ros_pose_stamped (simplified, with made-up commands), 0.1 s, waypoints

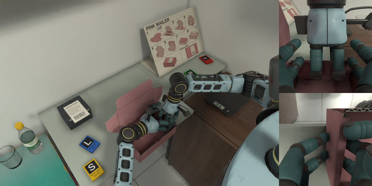R 427 -189 879, 1 18 -98, 7 98 18, 3, tips 18 1 128, 19 20 130, -19 20 129, -19 0 128. L 431 -172 946, -8 -98 -17, -100 8 -1, 82, tips 19 49 131, 19 -49 131, -19 -49 131, -19 50 131. Base. Camera 135 288 1639, 49 -49 -72, -72 -70 -1
right_pose: {position: {x: 0.4273, y: -0.1890, z: 0.8793}, orientation: {x: 0.033, y: 0.996, z: 0.089, w: 0.001}}
right_gripper: {position: 0.0030}
right_thumb: {thumb_x: 0.0185, thumb_y: 0.0007, thumb_z: 0.1284}
right_index: {index_x: 0.0186, index_y: 0.0200, index_z: 0.1304}
right_middle: {middle_x: -0.0186, middle_y: 0.0196, middle_z: 0.1289}
right_ring: {ring_x: -0.0186, ring_y: 0.0002, ring_z: 0.1282}
left_pose: {position: {x: 0.4314, y: -0.1717, z: 0.9458}, orientation: {x: 0.516, y: -0.566, z: 0.438, w: 0.470}}
left_gripper: {position: 0.0816}
left_thumb: {thumb_x: 0.0187, thumb_y: 0.0489, thumb_z: 0.1310}
left_index: {index_x: 0.0186, index_y: -0.0489, index_z: 0.1312}
left_middle: {middle_x: -0.0186, middle_y: -0.0493, middle_z: 0.1314}
left_ring: {ring_x: -0.0186, ring_y: 0.0495, ring_z: 0.1311}
base: {forward: 0.0000, left: 0.0000, turn_left: 0.000}

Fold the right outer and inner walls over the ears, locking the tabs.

right_pose: {position: {x: 0.4270, y: -0.1878, z: 0.8806}, orientation: {x: 0.035, y: 0.996, z: 0.086, w: 0.005}}
right_gripper: {position: 0.0000}
right_thumb: {thumb_x: 0.0185, thumb_y: 0.0190, thumb_z: 0.1160}
right_index: {index_x: 0.0186, index_y: -0.0050, index_z: 0.1204}
right_middle: {middle_x: -0.0186, middle_y: -0.0072, middle_z: 0.1150}
right_ring: {ring_x: -0.0186, ring_y: 0.0261, ring_z: 0.1082}
left_pose: {position: {x: 0.4309, y: -0.1711, z: 0.9332}, orientation: {x: 0.518, y: -0.566, z: 0.438, w: 0.468}}
left_gripper: {position: 0.0815}
left_thumb: {thumb_x: 0.0187, thumb_y: 0.0490, thumb_z: 0.1310}
left_index: {index_x: 0.0186, index_y: -0.0480, index_z: 0.1319}
left_middle: {middle_x: -0.0186, middle_y: -0.0498, middle_z: 0.1314}
left_ring: {ring_x: -0.0186, ring_y: 0.0493, ring_z: 0.1305}
base: {forward: -0.0001, left: 0.0001, turn_left: 0.000}
